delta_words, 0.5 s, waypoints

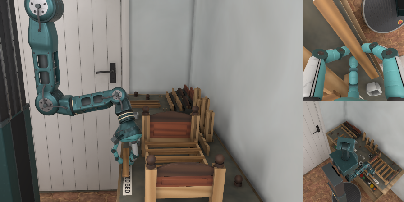R -77 537 955, 0 100 1, -55 -1 83, 24, tips 0 -17 150, 24 14 153, -13 8 151. Base. Camera 580, 1 30 95, 100 -2 0

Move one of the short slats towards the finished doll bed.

R right 2 down 2 near 1 tipaway 0 close 15t500503499i487493495m507496496
